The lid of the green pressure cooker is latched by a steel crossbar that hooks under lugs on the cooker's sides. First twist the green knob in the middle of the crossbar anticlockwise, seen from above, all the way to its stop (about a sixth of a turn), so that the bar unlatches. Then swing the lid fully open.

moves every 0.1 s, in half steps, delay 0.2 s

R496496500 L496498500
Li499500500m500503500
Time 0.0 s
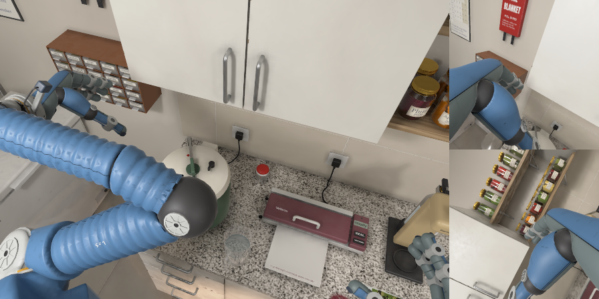C550 R583652312452487587587499549154t526483696i537667699m507668700r478668694e529614164 L423649421564569533542504410154t526517696i537333699m507332700r478331694e483624328

Li496500500m500531498r500517502
Li493500499m501569477r500566490
Li492500499m503583440r502592454
Li494499499m503557435r504574417
Lm502522457r504531430
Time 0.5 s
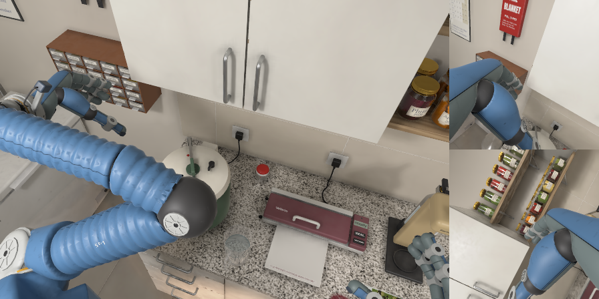C550 R583651312452487587587499549154t526483696i537667699m507668700r478668694e529614164 L423649421564569533543504410147t526517696i534333698m507356698r478346695e483624328

Lm501505484
Lm501502490r500500491
Lm500500493
hold
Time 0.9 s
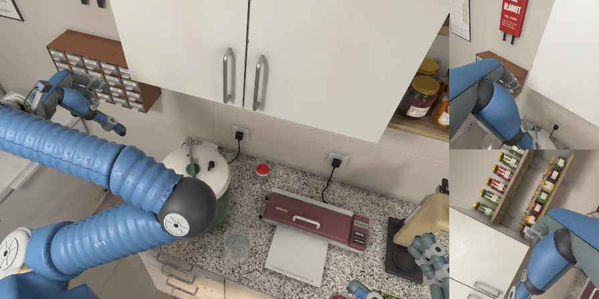C550 R583651312452487587587499549154t526483696i537667699m507668700r478668694e529614164 L423649421564569533543504410111t527518696i527332697m510430628r482435611e483624328

Rt506503501i500503499
Rt549533503i502515494m500512499r500504499
Rt588579485i505539479m500529494r498519493
Rt583620453i508547469m501551482r496532486
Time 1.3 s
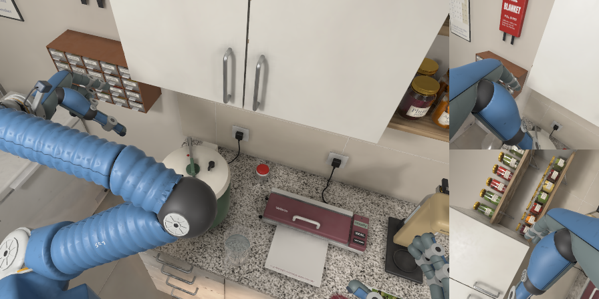C550 R583651312452487587587499549154t527483696i537667698m507668700r478668694e529614164 L423649421564569533542504410111t526518696i527332697m510430620r482436607e483624328

Rt526633429i507538469m501558468r494544475
Rt475601439i504520480m501533480r494540471
Rt463553469i501507492m500515486r496524480
Rt485513494i501503496m500506494r499503497
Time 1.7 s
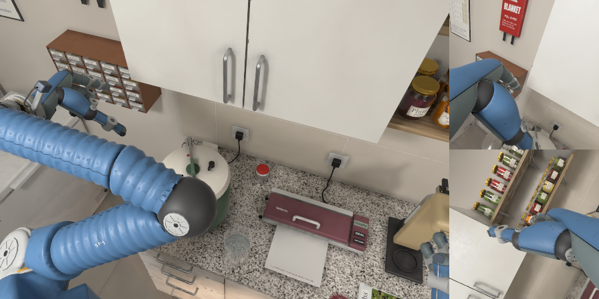C550 R583651312452487587588499548084t631612650i545718667m508725680r474705678e529614164 L423649421564569533542504410111t526518696i527332697m510430620r482436607e483624328

Rt499492511i502491509m500472520r501484514
Rt491482521i503473523m500391532r504418534
Rt475475524i503464527m501337478r509353494
Rt461473518i502464522m502373410r510364428
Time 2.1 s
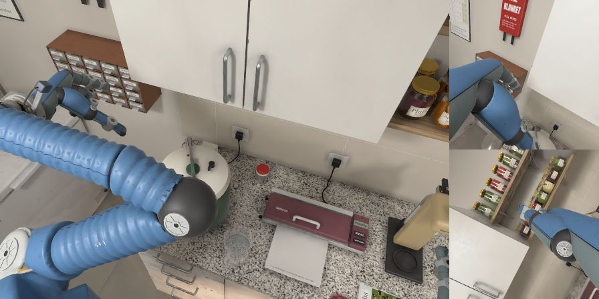C550 R583651312452487587587499549043t598659625i547723660m508732674r471721666e529614164 L423649421564569533542504410111t526518696i527332697m510430620r482436607e483624328

Rt471481512m501447413r507433409
Rt486491502i500489506r502488444
Rt496496500i500496502m500500490
Rt500497499m500501496r500500493
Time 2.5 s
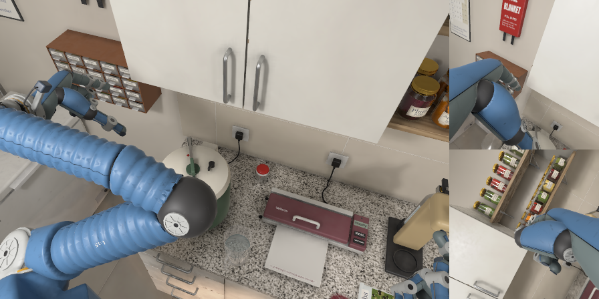C550 R583652312451487586587499549000t559628652i550680691m509563614r482559615e529613164 L423649421564569533542504410111t526518696i527332697m510430620r482436607e483624328

Rt500498500
R494498501 L494500501t500497501i500511503
R485504501498498492500 L479504497496504500500t500489502i500520503
R475512503497498481500 L458510496490510498500t500488501
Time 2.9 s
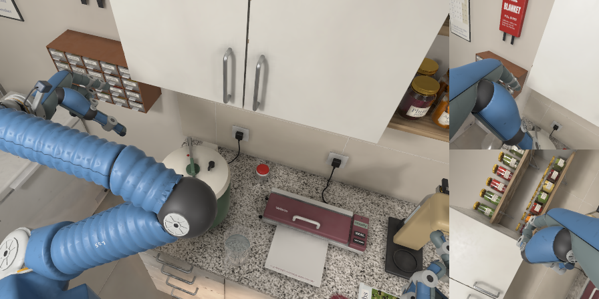C550 R583651312452487587587499549000t556624652i550676693m509565603r482560595e529614164 L423649421564569533542504410111t526518696i527332697m510430620r482436607e483624328

R461530508494496470500 L429522497487516495500t500489500i500510499e435412563
R450550516494494461500 L408538498484522495500t500490499i500509499e404390587
R443572525492492457500 L397560499486526494500t500487500i500510500e380384601
R442590533494492456500 L399576503489528492500t500486500i500513500e362390605
